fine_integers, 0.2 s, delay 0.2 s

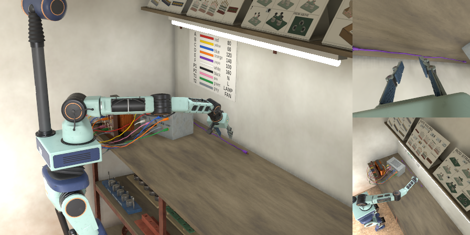R 840 83 60, 55 42 -73, -61 79 -1, 53. Base. Camera -509 -1988 966, 43 84 -31, 89 -46 -1
84019,8303,5995,-7850,22731,3007,5257,0,0,0

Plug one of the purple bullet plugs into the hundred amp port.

84918,8742,5490,-7840,22735,3012,5255,6,4,-4
